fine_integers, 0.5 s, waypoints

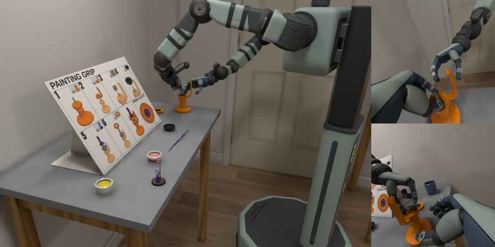R 526 141 875, -25 87 -42, 96 27 -1, 48, tips 13 9 105, 18 70 106, 3 70 105, -10 70 102. L 523 208 889, -32 -39 -86, -76 65 0, 6, tips 12 -27 104, 13 -53 105, 5 -38 54, -9 -36 49. Base. Camera -244 1151 1258, 57 -72 -40, -78 -62 0
52631,14093,87519,-12742,-16761,-7993,4777,1253,931,10461,1763,6968,10553,342,6969,10534,-1039,7010,10224,52286,20798,88913,11118,-23996,3064,593,1188,-2686,10378,1278,-5300,10482,533,-3779,5374,-860,-3600,4852,0,0,0

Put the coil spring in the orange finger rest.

52620,14096,87531,-12741,-16759,-7989,4806,1271,941,10458,1762,7005,10546,339,6950,10531,-1044,7052,10222,52161,20886,89166,11006,-24020,3029,0,1170,-3264,10220,1347,-4622,10341,531,-3782,5368,-858,-3603,4844,-6,5,2
